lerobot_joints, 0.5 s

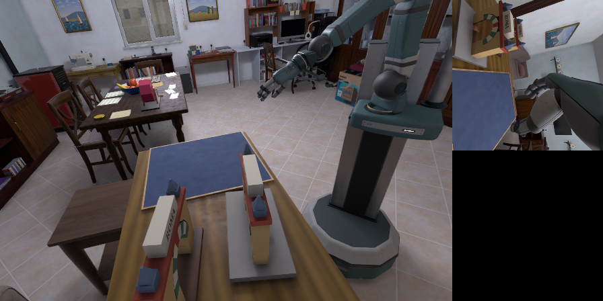R joints 44 -3 126 -2 -40, 425 -366 306, 5 -59 -80, 96 -20 21, 66, tips 15 7 124, 23 87 125, 6 89 125. Torso joints 636. Base. Camera 1178 2 589, -66 -53 -53, -58 81 -9
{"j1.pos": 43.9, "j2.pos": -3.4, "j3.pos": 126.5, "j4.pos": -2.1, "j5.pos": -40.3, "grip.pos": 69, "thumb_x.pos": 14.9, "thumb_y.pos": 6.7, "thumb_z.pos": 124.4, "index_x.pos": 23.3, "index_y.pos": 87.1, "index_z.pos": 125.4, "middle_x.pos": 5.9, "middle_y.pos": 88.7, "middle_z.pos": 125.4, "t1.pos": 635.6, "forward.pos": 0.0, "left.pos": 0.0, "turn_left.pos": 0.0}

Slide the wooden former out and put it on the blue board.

{"j1.pos": 33.7, "j2.pos": 5.6, "j3.pos": 118.3, "j4.pos": -8.4, "j5.pos": -52.8, "grip.pos": 45, "thumb_x.pos": 15.4, "thumb_y.pos": 19.5, "thumb_z.pos": 124.4, "index_x.pos": 23.8, "index_y.pos": 73.8, "index_z.pos": 125.5, "middle_x.pos": 5.9, "middle_y.pos": 74.9, "middle_z.pos": 125.4, "t1.pos": 635.6, "forward.pos": 0.0, "left.pos": 0.0, "turn_left.pos": 0.0}
